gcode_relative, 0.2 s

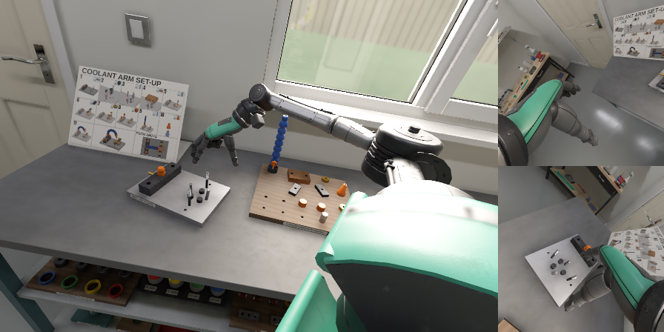R 508 -489 141, 2 1 -100, 77 64 2, 96, tips 15 -12 123, 24 105 125, 6 106 125, -10 40 66, -21 39 60. L 556 -38 488, 0 0 -100, -100 0 0, 96, tips 15 12 123, 21 -106 124, 4 -106 125, -13 -107 122, -28 -104 102. Base. Head -53 26. Camera 135 -74 488, 45 -72 -53, -79 -60 14

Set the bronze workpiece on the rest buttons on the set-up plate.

M100 (base) -2.1 -2.0 0.0
